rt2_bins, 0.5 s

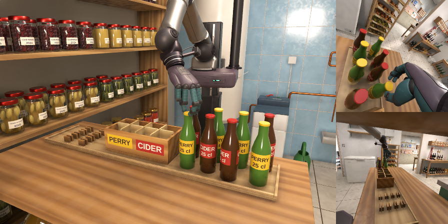R 684 77 204, 0 0 -100, 67 74 0, 32, tips 15 23 124, 24 69 126, 6 71 125, -10 41 66, -22 40 59. Camera 1387 251 410, -91 -31 -28, -32 95 0

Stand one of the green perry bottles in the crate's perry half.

0 128 128 119 128 128 128 206 128 131 128 127 124 128 128 122 128 128 128 128 128 128 128
